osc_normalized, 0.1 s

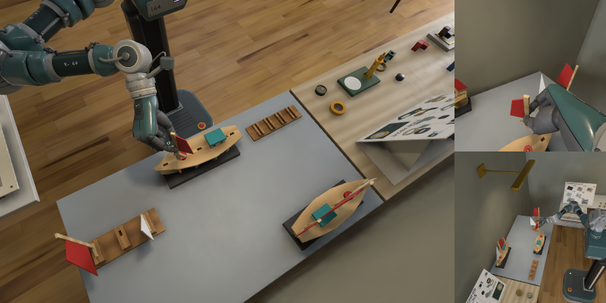R 563 -207 231, 47 35 -81, 61 -79 2, 0, tips 15 39 124, 16 55 125, 6 45 63, -10 43 56, -22 42 51. Base. Camera 874 -294 825, -34 29 -89, 55 83 6

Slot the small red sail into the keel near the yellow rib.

[-0.007, 0.143, 0.013, 0.005, 0.002, 0.106, 1.00, 0.000, 0.000, 0.000, 0.000, 0.000, 0.000, 0.000, 0.000, 0.000, 0.000, 0.000, 0.000, 0.000, 0.000, 0.000, 0.000, 0.000, 0.000]
